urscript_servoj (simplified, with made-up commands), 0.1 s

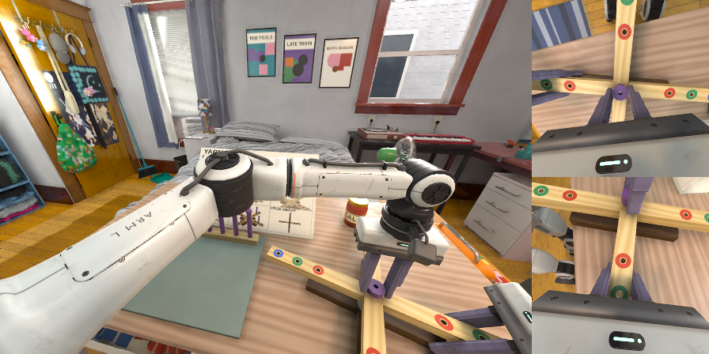R joints 104 61 -120 99 128 -52 112, 467 -206 21, 3 57 -82, 100 -6 0, 35. L joints 99 -5 -94 65 100 -90 79, 475 -80 90, 0 0 -100, -16 99 0, 36. Torso joints 348. Base. Camera 154 38 476, 82 37 -43, 41 -91 0
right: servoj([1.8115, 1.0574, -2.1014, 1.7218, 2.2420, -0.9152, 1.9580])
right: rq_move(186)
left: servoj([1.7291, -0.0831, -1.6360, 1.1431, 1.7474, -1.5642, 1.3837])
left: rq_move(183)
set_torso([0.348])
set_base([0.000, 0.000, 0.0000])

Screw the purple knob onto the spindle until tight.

right: servoj([1.8125, 1.0566, -2.1014, 1.7207, 2.2429, -0.9170, 1.9600])
right: rq_move(209)
left: servoj([1.7268, -0.0793, -1.6310, 1.1474, 1.7436, -1.5681, 0.9313])
left: rq_move(199)
